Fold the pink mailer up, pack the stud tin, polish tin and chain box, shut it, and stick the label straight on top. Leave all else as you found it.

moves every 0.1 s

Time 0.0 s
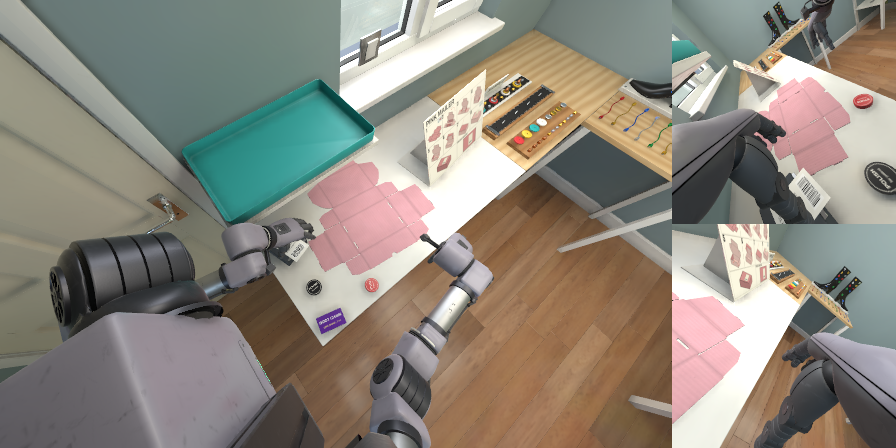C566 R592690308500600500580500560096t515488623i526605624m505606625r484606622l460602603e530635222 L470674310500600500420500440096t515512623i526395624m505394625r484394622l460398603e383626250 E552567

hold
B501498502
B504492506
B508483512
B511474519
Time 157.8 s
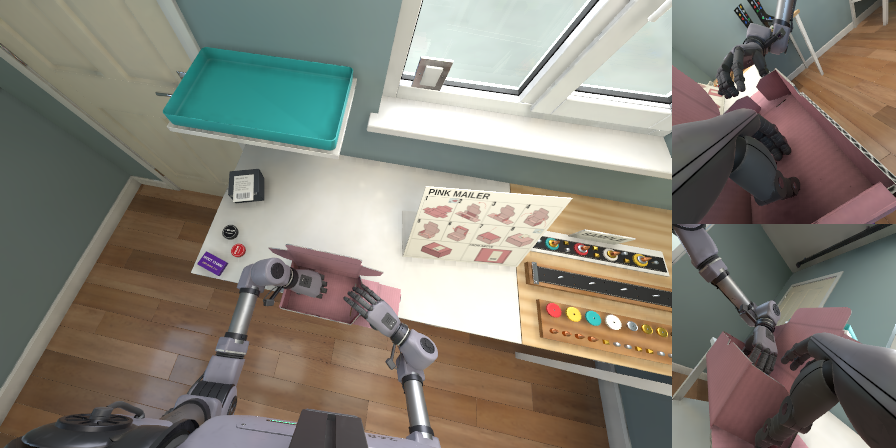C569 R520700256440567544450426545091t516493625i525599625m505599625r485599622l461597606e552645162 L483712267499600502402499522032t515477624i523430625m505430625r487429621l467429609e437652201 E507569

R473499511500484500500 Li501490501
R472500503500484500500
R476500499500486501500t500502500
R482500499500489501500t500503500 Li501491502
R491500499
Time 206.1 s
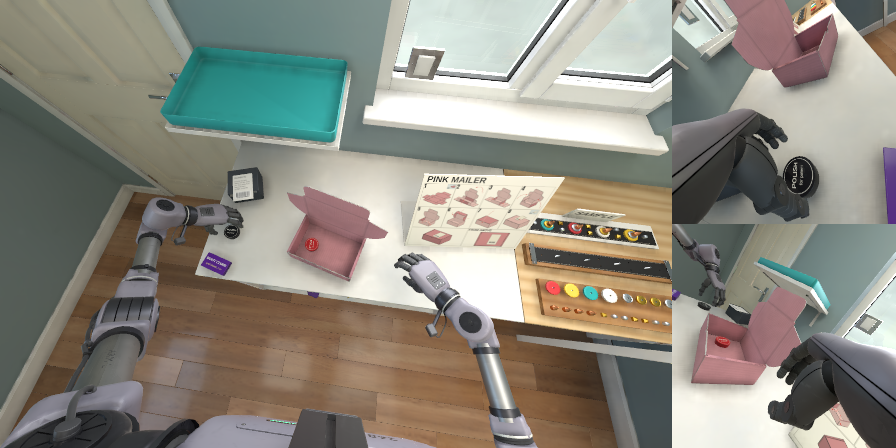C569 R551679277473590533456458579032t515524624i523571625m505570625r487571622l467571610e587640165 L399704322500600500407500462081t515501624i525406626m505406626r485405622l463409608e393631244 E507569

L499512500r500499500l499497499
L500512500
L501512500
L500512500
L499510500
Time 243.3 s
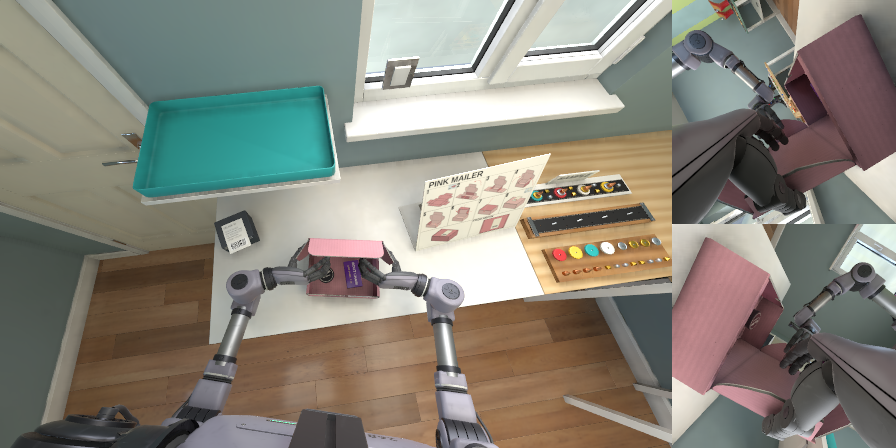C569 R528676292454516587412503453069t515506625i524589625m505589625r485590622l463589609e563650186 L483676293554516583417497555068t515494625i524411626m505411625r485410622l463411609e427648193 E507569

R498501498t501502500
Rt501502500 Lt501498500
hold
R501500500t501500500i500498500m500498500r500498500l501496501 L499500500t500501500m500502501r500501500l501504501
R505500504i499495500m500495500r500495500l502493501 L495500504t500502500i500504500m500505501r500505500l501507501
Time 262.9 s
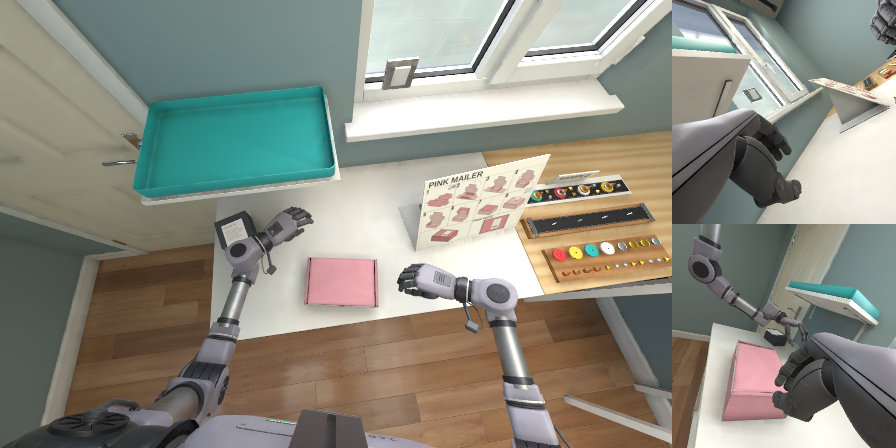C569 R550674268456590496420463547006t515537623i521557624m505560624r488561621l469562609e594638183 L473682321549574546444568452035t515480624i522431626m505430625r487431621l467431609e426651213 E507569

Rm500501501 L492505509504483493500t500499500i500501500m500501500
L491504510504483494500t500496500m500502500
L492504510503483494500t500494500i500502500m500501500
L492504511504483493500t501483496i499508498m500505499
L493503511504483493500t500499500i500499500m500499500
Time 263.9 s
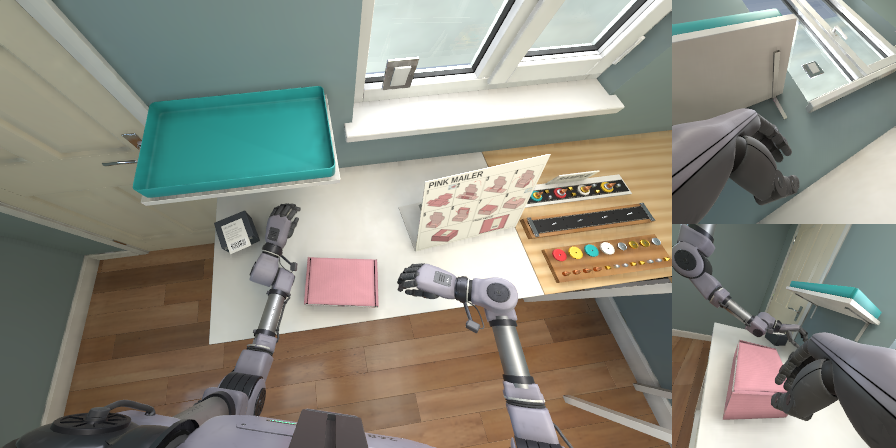C569 R550674268456590495420463547012t515534625i522560625m505560625r488561621l469562609e594638183 L464686332530558576491581442028t515475624i522432625m505432626r487431621l467431609e447651208 E507569

R500500500
hold
hold
hold
B499498503
B497495511
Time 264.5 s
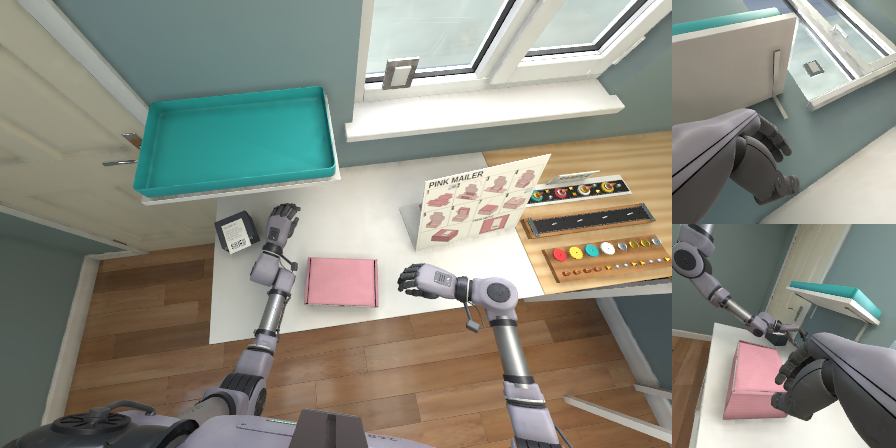C569 R550674268456590495420463546012t515534625i522560625m505560625r488561621l469562609e594638184 L464685332530558576491581442028t515475624i522432625m505432626r487431621l467431609e447651207 E507569

B494490524
B491485538
B489480549
B487475559
B485471567
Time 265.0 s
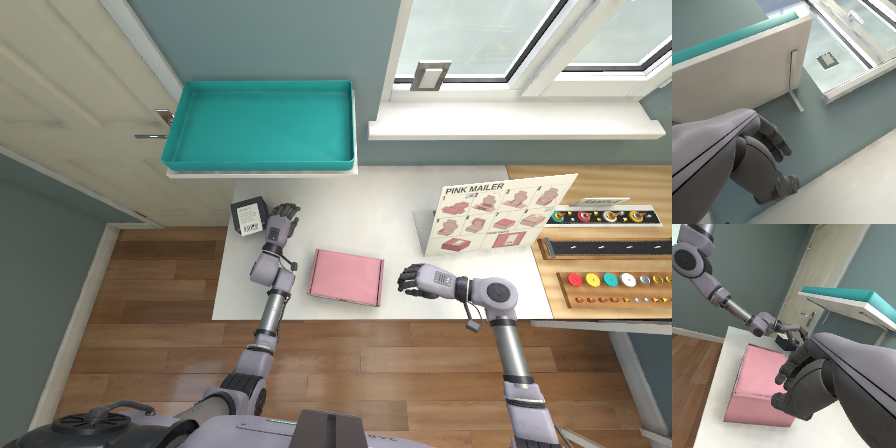C568 R553677271456590494419463545012t515534625i522560625m505560625r488561621l469562609e600640187 L466688333528558576492581442028t515475624i522432625m505432626r487431621l467431609e452654208 E507569

L501500500 B484470571
B484470573
B484469574
B485470572
B486473564
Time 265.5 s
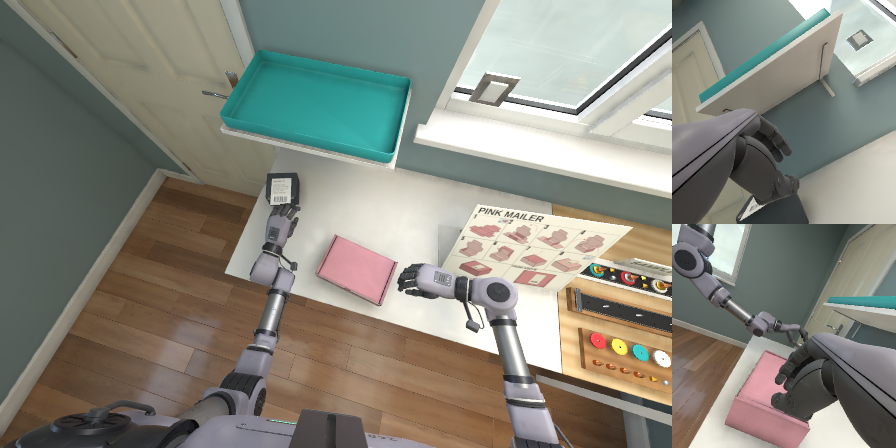C569 R550673272456590494419463545012t515534625i522560625m505560625r488561621l469562609e596636189 L463684335529558576492581441028t515475624i522432625m505432626r487431621l467431609e448649210 E507569

B487476557
B489480547
B492486535
B495491523
B498496510
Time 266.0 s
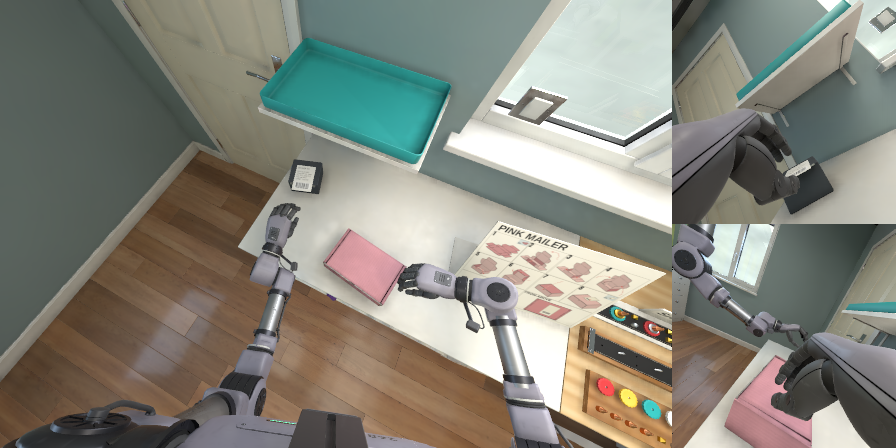C570 R551674265456590495419463546012t515534625i522560625m505560625r488561621l469562609e596638182 L465685329529558576491581442028t515475624i522432625m505432626r487431621l467431609e448651204 E507569

hold
hold
hold
hold
L500504509501500500500
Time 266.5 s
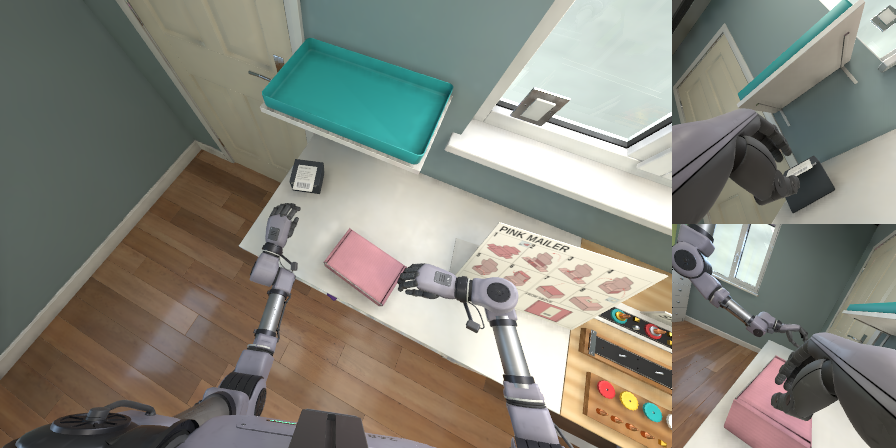C570 R551674265456590495420463546012t515534625i522560625m505560625r488561621l469562609e596638181 L465685329530558576491581442028t515475624i522432625m505432626r487431621l467431609e448651205 E507569

L500510520502500500500
L501514532503499499500
L501517538503499499500
L502515537502499500500
L502511532501500501500
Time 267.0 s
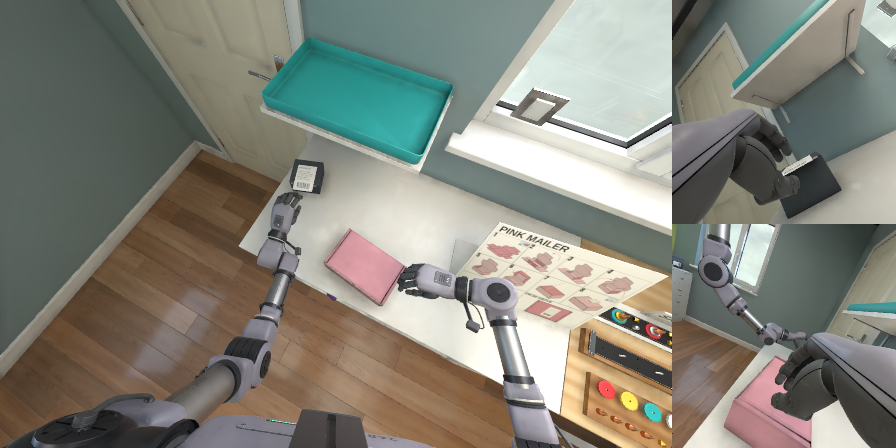C570 R551674265456590495420463546012t515534625i522560625m505560625r488561621l469562609e596638181 L466692346529554579492584446028t515475624i522432625m505432626r487431621l467431609e449650226 E507569

L503509527
L503506523500500500500
L503504520
L503502516
L502501512
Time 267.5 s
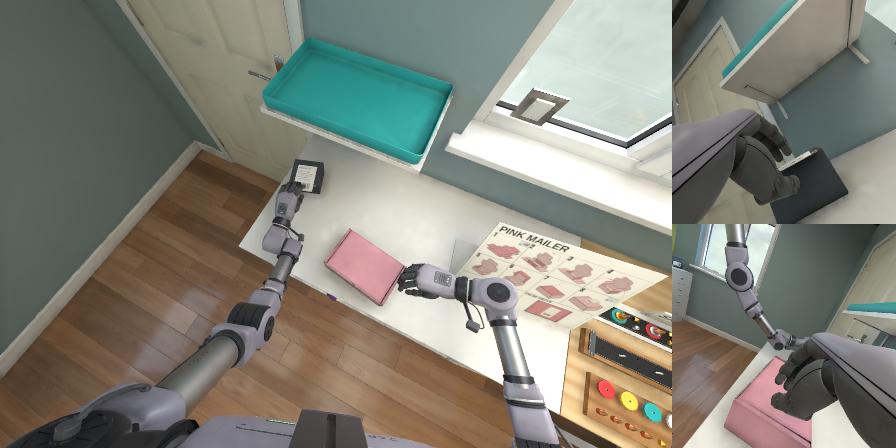C570 R551674265456590495420463546012t515534625i522560625m505560625r488561621l469562609e596638181 L467695358530553579492584447028t515475624i522432625m505432626r487431621l467431609e451645243 E507569

L502501508
L501501504
hold
L500500500
hold
hold
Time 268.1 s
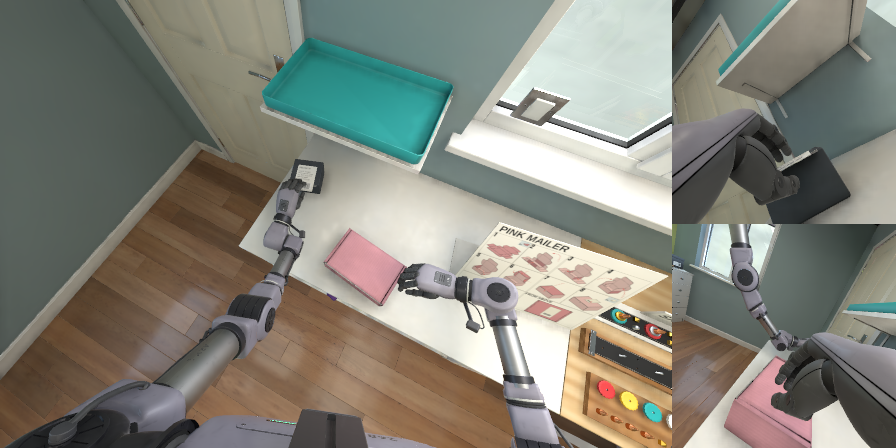C570 R551674265456590495420463546012t515534625i522560625m505560625r488561621l469562609e596638181 L468696360530554579492584446028t515475624i522432625m505432626r487431621l467431609e451644247 E507569

hold
hold
L500500501
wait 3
Lt500498500i500502500m500503499r500501500l500502500
Lt500495500i500505500m500506499r500504500l501505500
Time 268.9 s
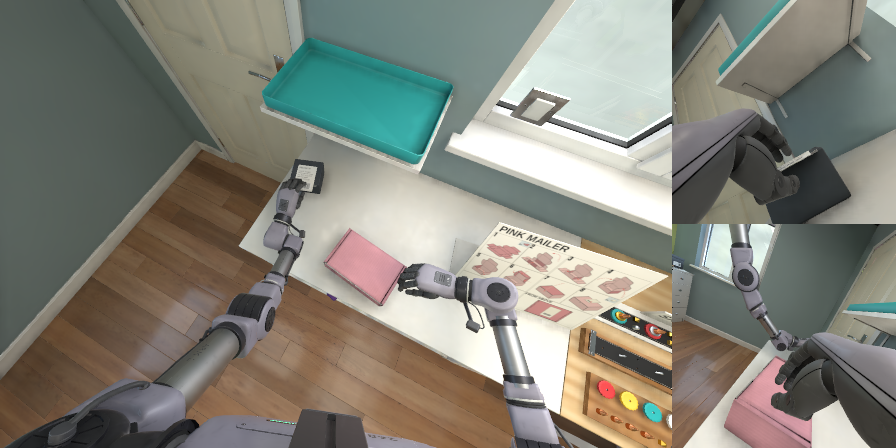C570 R551674265456590495420463546012t515534625i522560625m505560625r488561621l469562609e596638181 L468696361530553579492584446026t515474624i522433625m505433625r487432621l467432609e451643247 E507569

Lr500504500
Lt500496500i500505500m500504500r500504500l501504500
Lt500496500i500505500m500504500r500504500l501504500
Li500505500m500504500r500504500l501504500
Lt500496500i500505500m500504500r500504500l501504500
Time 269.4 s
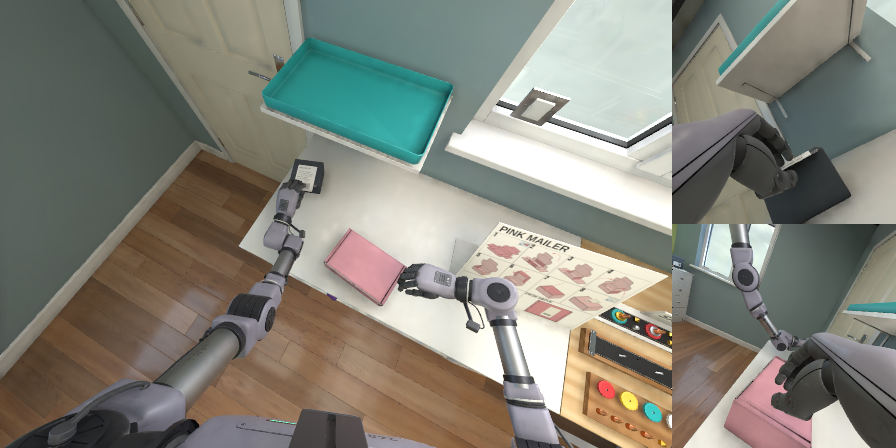C570 R551674265456590495420463546012t515534625i522560625m505560625r488561621l469562609e596638181 L468696361530554579492584446012t515467624i522441625m505441625r488439621l469439609e451643247 E507569

Lt500496500i499505500m500504500r500504500l501504500
Lt500496500i499505500m500504500r500504500l501504500
Lt500496500i499506500m500504500r500504500l501504500
Lt500496500m500499500r500505500l501504500
Lt500499500i500502499m500501500r500505500l501505500
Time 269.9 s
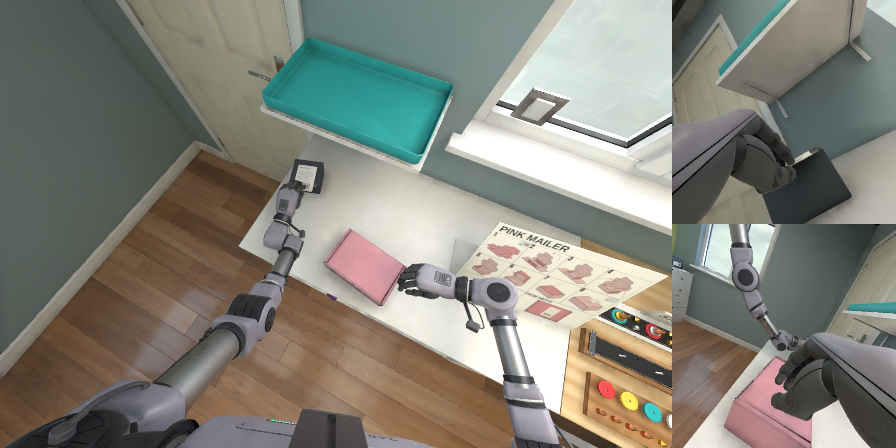C570 R551674265456590495420463546012t515534625i522560625m505560625r488561621l469562609e596638181 L468696361530553579492584446003t515463625i521447626m505444625r489445622l470445609e451643247 E507569

L500501500t500495498i500504498m500502499r501507500l501506500
Lt501490496i499507497m500504499r500502499
Lt501485494i499508497m500504498r500503499
Lt501487495r500504498
Lr500503499
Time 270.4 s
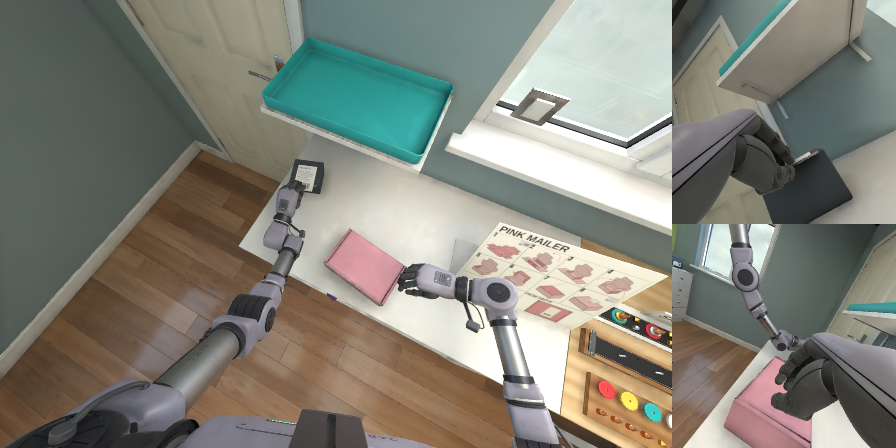C570 R551674265456590495420463546012t515534625i522560625m505560625r488561621l469562609e596638181 L468695361529553580492584447000t515461623i521448625m505445625r489446622l471450609e451643247 E507569

hold
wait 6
R497499508500501501500 L500499499
R493498516501502501500 L499495497
R490497522502502502500 L498489491t502490497r500504498
R489496524502503502500 L497485483
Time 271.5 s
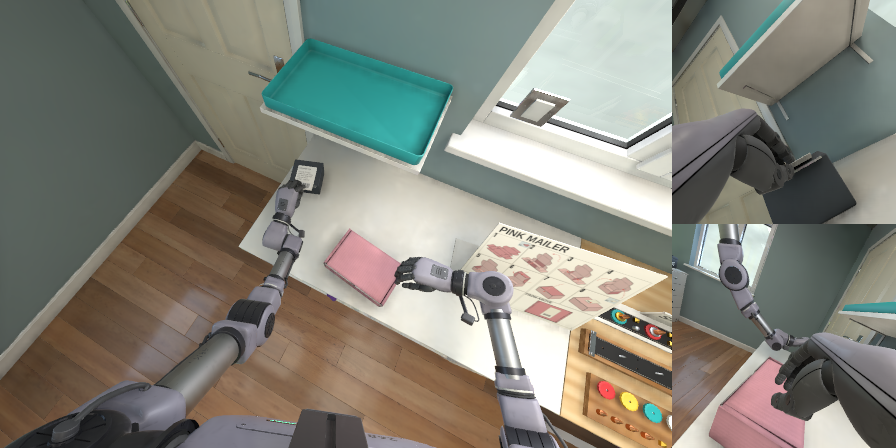C569 R549673272454589498421461547012t515534625i522560625m505560625r488561621l469562609e592641186 L467692360529553579492584447000t515459623i521448625m505446624r489448621l471450609e451646242 E507569

R487496527501503502500 L496482476m500503499r500501500
R486496532502503502500 L496480474
R486495534503504503500 L495479468
R486495533502504503500 L495478459i499508497r500501500l500501500
R487496531502504503500 L499477455501502500500
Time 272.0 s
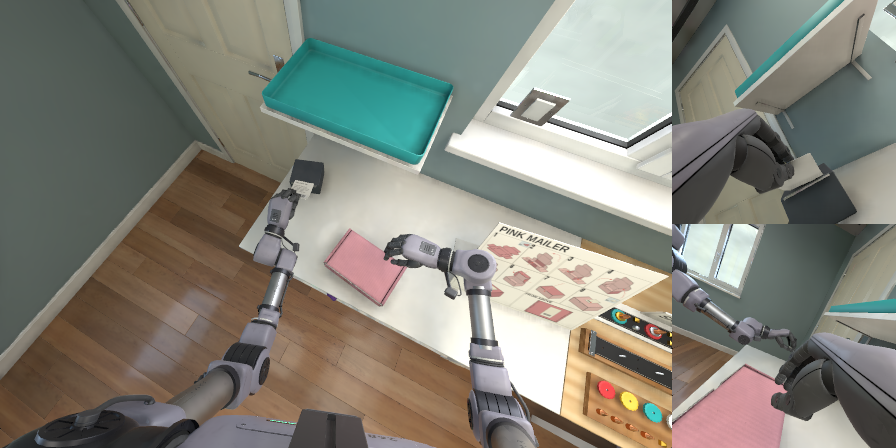C570 R541671289450586503427455551012t515534625i522560625m505560625r488561621l469562609e581647200 L465681342529554579492584446000t515459623i521448625m505446624r489449621l471450609e449651217 E507569

R487495532503504503500 L505477458501505499500
R486495533503504502500 L517481468502511499500
R486495534502504502500 L529484478503515499500
R486495534502504502500 L536487488503518498500
R486495534503504503500 L539490493502519498500
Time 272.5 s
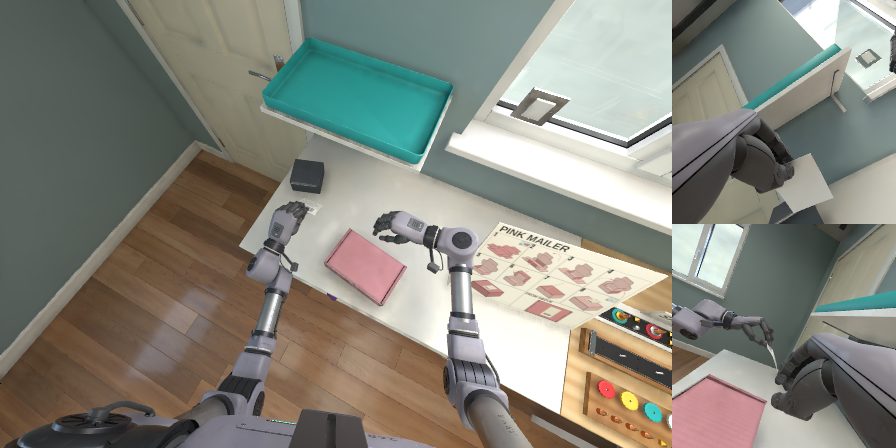C570 R533668307446584510433450554012t515534625i522560625m505560625r488561621l469562609e572648214 L476671326545551573482585451000t515459623i521449625m505446624r489450621l472451609e447651204 E507569

R486496533503504503500 L538492496502519498500
R487495532502504502500 L538492497502519498500
R488495530502503502500 L539492497502519498500
R489496528502503502500 L538492497502518499500
R490497523502503502500 L532493497502515499500
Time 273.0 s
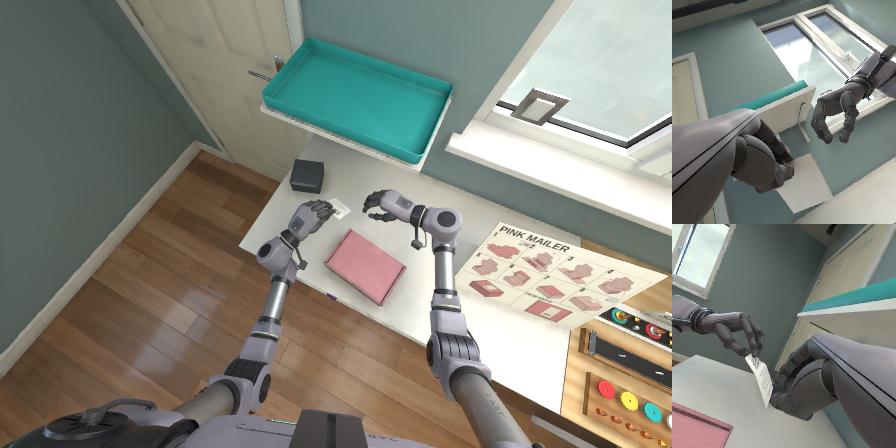C570 R526666325443580517439444556012t515534625i522560625m505560625r488561621l469562609e564646228 L498667324567548556470587462000t515459623i521449625m505446624r489450621l472451609e451651213 E507569

R492498518 L524495498502512499500
R495499509501501501500 L513498499501507499500
hold
hold
hold
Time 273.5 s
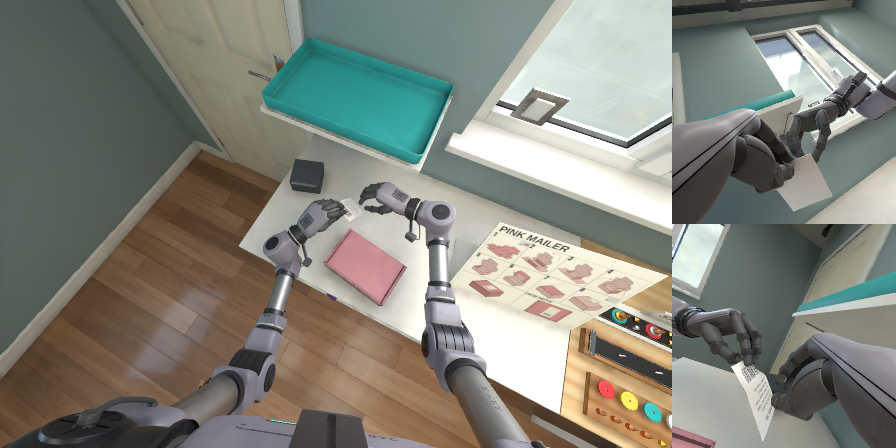C570 R523665329442579519441443556012t515534625i522560625m505560625r488561621l469562609e562645231 L504665323574546549467588467000t515459623i521449625m505446624r489450621l472451609e452651217 E507569

hold
hold
R500500501
hold
hold
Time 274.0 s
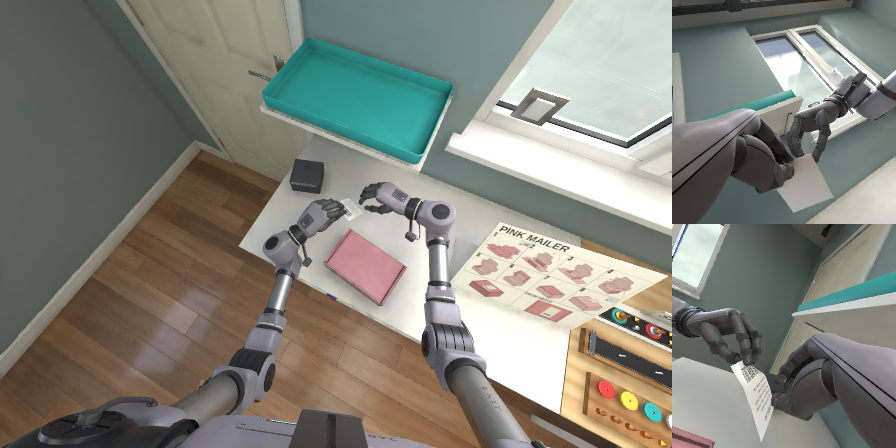C570 R524665330442579519441443556012t515534625i522560625m505560625r488561621l469562609e562644231 L504665323574546549467588467000t515459623i521449625m505446624r489450621l472451609e452651217 E507569

hold
hold
Lm500504498 B496495503
B488487509
B480476516
B473468521
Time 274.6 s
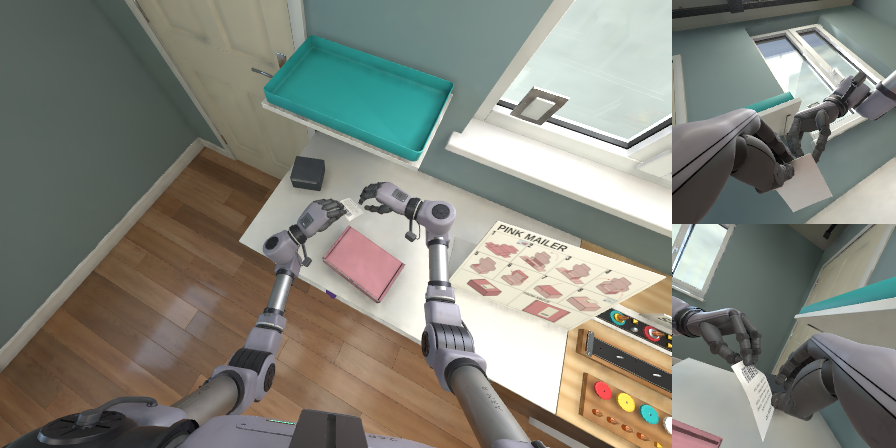C569 R523669330442579519440442556012t515534625i522560625m505560625r488561621l469562609e563648232 L504669322573546550467588467000t515459623i521449625m505447624r489450621l472451609e453655216 E507569

B467461525
B462456529
B460452531
B460452531
B461453531
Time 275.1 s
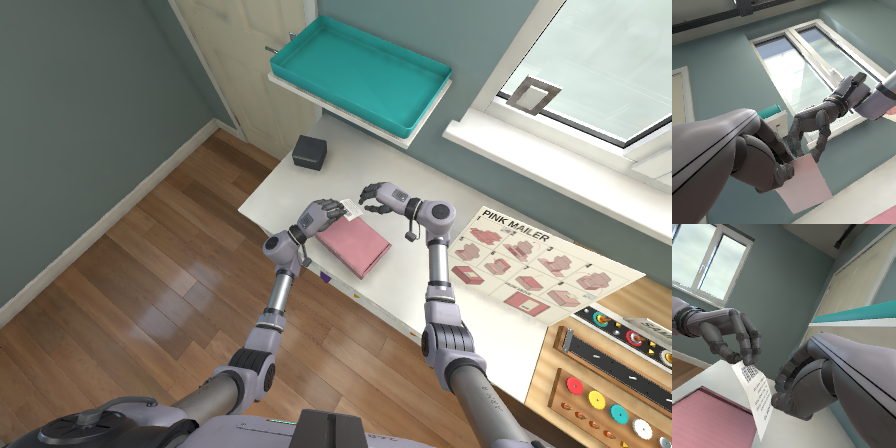C569 R528667325442579519440443556012t515534625i522560625m505560625r488561621l469562609e567646227 L509667317573546550467588467000t515459623i521449625m505447624r489450621l472451609e458653211 E507569

B464457529
B469463524
B474470520
B481478515
B490488508
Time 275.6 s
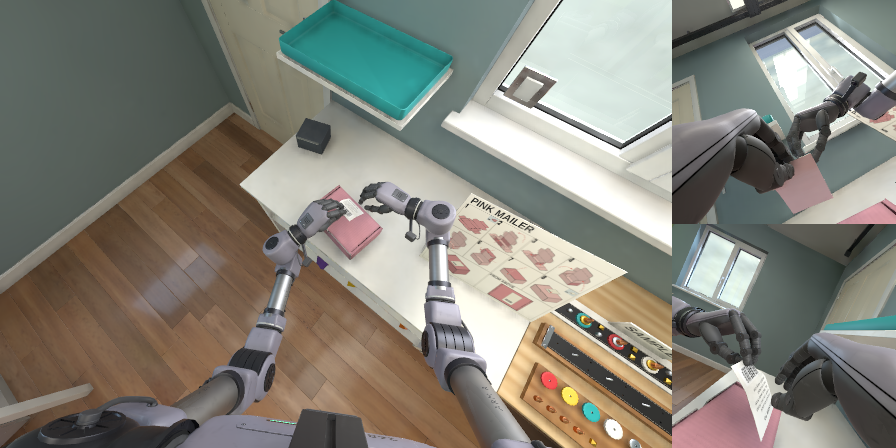C569 R526667330442579520441443557012t515534625i522560625m505560625r488561621l469562609e563646232 L507667323574546549467588467000t515459623i521449625m505447624r489450621l472451609e453653219 E507569

hold
hold
hold
hold
hold
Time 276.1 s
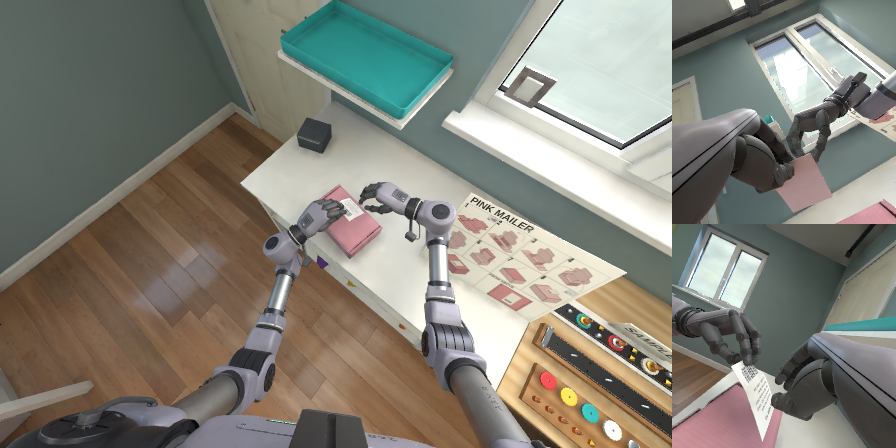C569 R522664332442579519441443556012t515534625i522560625m505560625r488561621l469562609e561644234 L503665325574546549467588467000t515459623i521449625m505447624r489450621l472451609e451650219 E507569

hold
R500509501 L503519500
R500517502 L506537500500501500500
R500520502 L503536498
R499520502 L497526497
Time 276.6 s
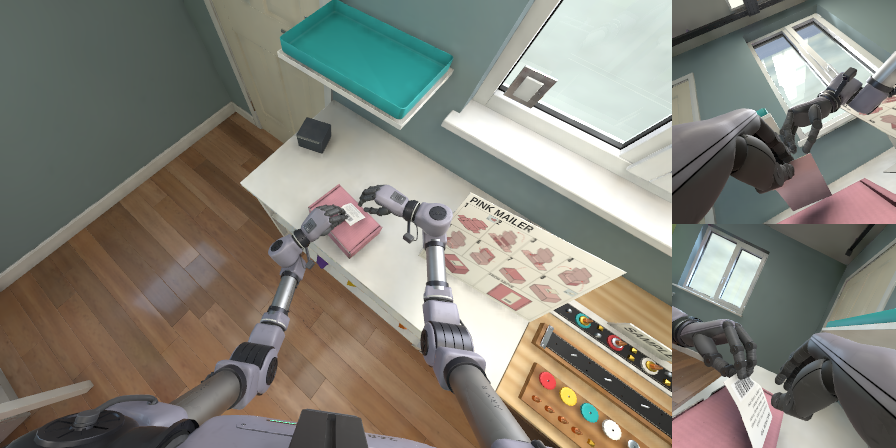C569 R522670333442579519441443556012t515534625i522560625m505560625r488561621l469562609e560643235 L505676325574546549467589467000t515459623i521449625m505447624r489450621l472451609e452650223 E507569

R499520502500501500500 L494522495
R500520502 L494520494
R500520503 L495519495
R500519503 L495517497
R500512501 L497510498
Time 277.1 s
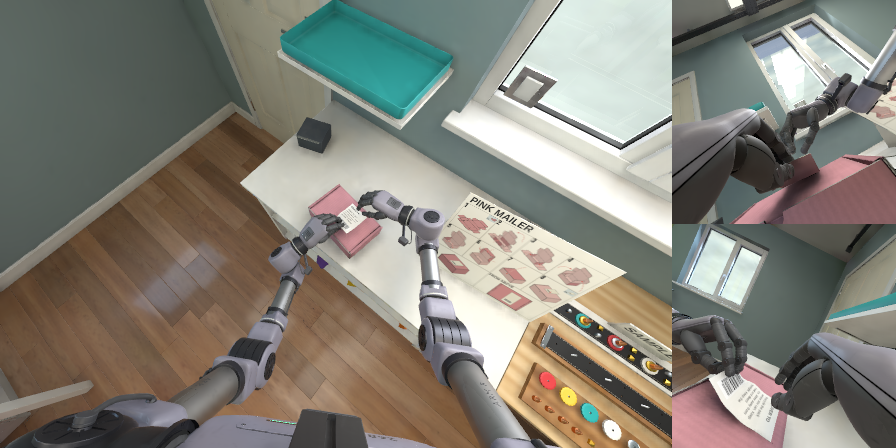C569 R522681334442579520441442557012t515534625i522560625m505560625r488561621l469562609e559642237 L502687322574546549467589467000t515459623i521449625m505447624r489450621l472451609e451650225 E507569

R500504500
L500500500
hold
hold
hold
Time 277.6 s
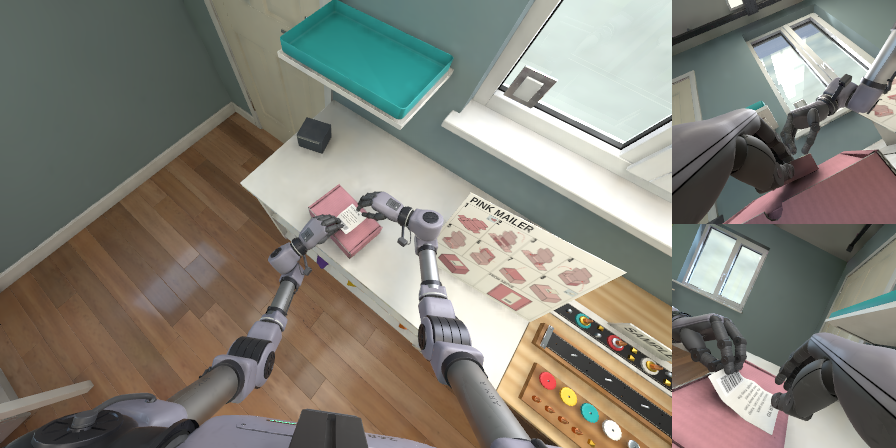C569 R522682334442579520441442557012t515534625i522560625m505560625r488561621l469562609e559642237 L501688322574546549467588467000t515459623i521449625m505447624r489450621l472451609e450650226 E507569

R490509506
R481517512
R482517510
R492513505
R498511501
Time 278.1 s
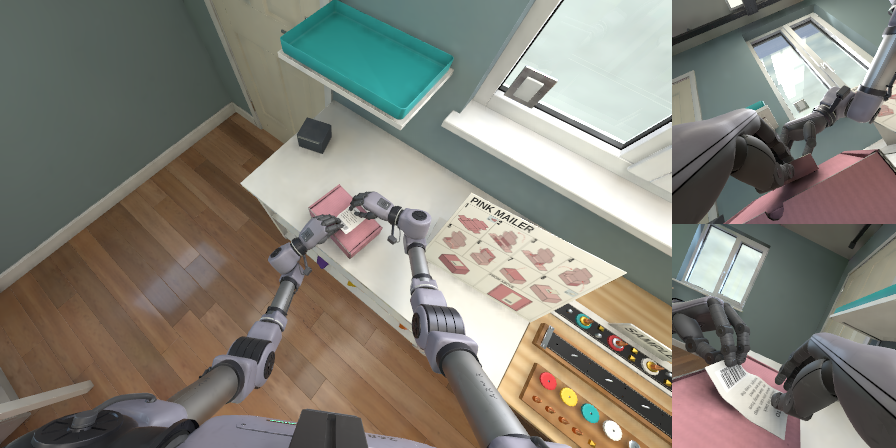C569 R516689338442579520441442557012t515534625i522560625m505560625r488561621l469562609e555639244 L501688322574546549466588467000t515459623i521449625m505447624r489450621l472451609e450650225 E507569

R499509500
hold
Rt499495501
Rt498493501
Rt498492502
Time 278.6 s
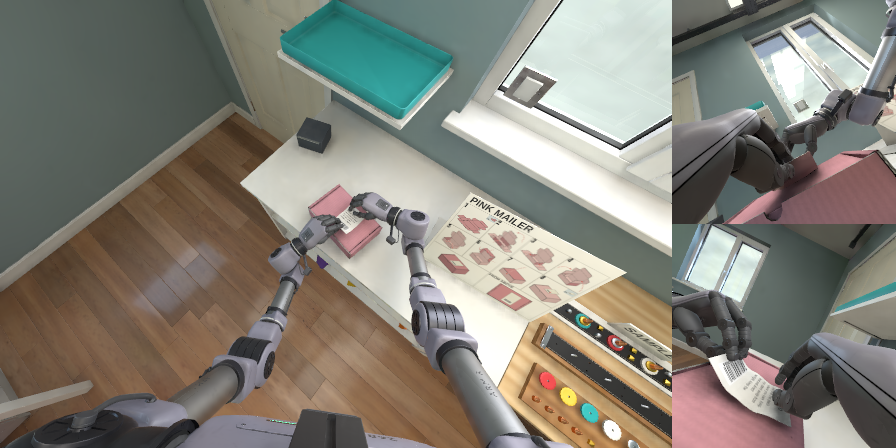C569 R516691338442579520441442557007t516539623i522560625m505560625r488561621l469562609e555638245 L501688322574546549467588467000t515459623i521448625m505448624r489450621l472451609e450650226 E507569

Rt498491502
Rt498490502
Rt498489502 Lt501494498i499507497m500502499
Rt498488502 Lt500498499i500502499m500501499
Rt497488503 L501500500t500501500i500499500m500499500
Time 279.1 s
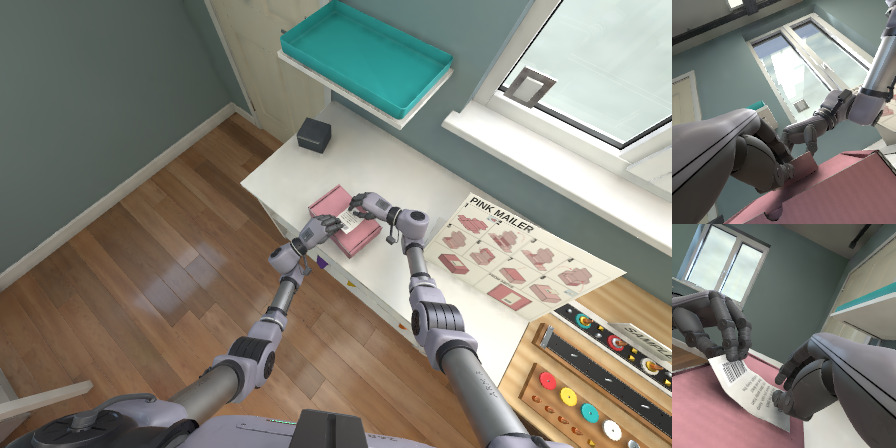C569 R515691338442579520441442557008t516537623i522560625m505560625r488561621l469562609e555638245 L501688322574546549467588467000t515460623i521448625m505448624r489450621l472451609e450650225 E507569

Rt497487503 Lr500499500l500499500
R501504498t497487503 Lt500501500i500499500m500499500r500498500l500498500
Rt497487503 Lt500501500i500499500m500498500
Rt497486503 Lt500503500i500497500m500496500r500496500l499496500
Rt497485503 Lt500509501i501492500m500492501r499492500l498490501
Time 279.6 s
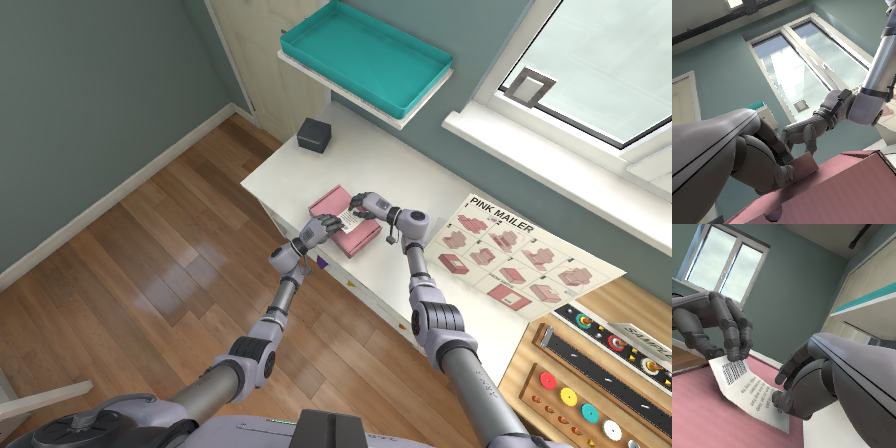C569 R515691338442579520441442557009t516537624i522560625m505560625r488561621l469562609e555638245 L502688322574546549466588467001t515462623i521446625m505445624r489448621l471449609e451650226 E507569

Rt496484503 L500499499t500515501i501487500m500489501r499487500l498489500
Lt500516500i501489500m500490501r499488501l497487500
Rt496483503 Lt500513500r499492501
L500499500t500509499l499494500
Rt496482502 Lt500505500i500499500
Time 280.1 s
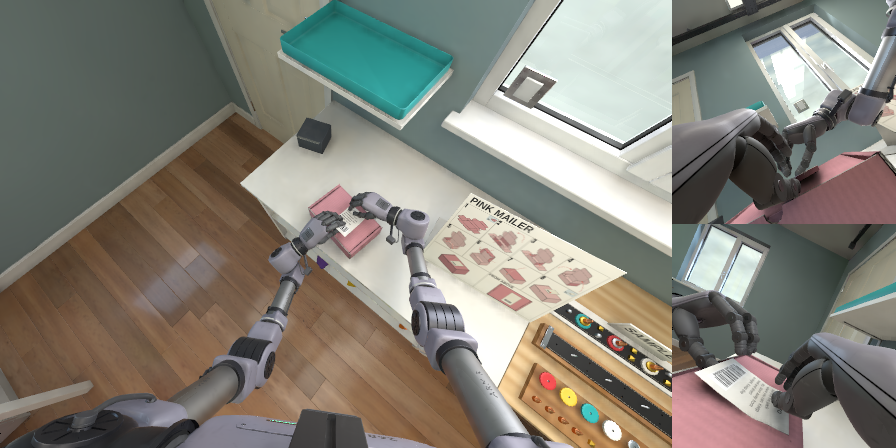C569 R515690338442579520441442557009t516536624i522560625m505560625r488561621l469562609e555638245 L502687322574546549466588467031t515479624i522433625m505433625r487433622l468434609e451650225 E507569

Rt495482502 Lt500502500r500499500
Rt495481502 Lt500501501l500499500
Lt499500501
Rt495481502 Lt499499501
Rt495481502 L500500499t499498500
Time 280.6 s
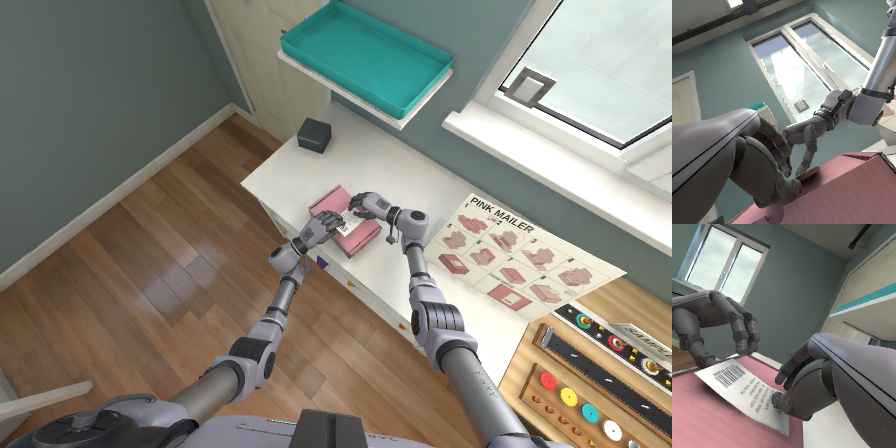C569 R515690338441579520441442557010t516535624i522560625m505560625r488561621l469562609e555638245 L502687322574546549466588467032t516480624i522433625m505433625r487432622l467432609e450650225 E507569

Rt495480502 Lt499498500
L500500499t499497500
Rt495480503 L498499497
Rt495480503 L496498495t499498500
L491498491
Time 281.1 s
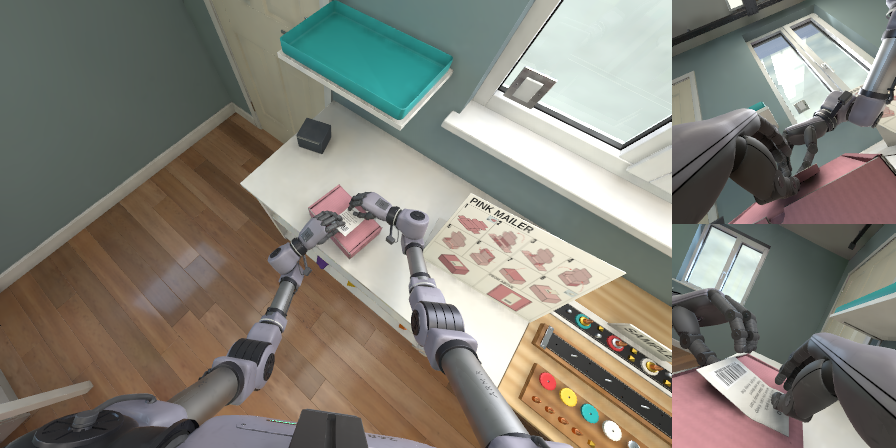C569 R515690338441578520441442556011t516535624i522560625m505560625r488561621l469562609e555638245 L501687322574546549467588467029t515477625i522433625m505433625r487432622l467432609e450650224 E507569

Rt494479503 L485496486t500499499
L478493480t500499499
Rt492480502 L473488476t501498499
L468484471
Rt492480501 L468481471
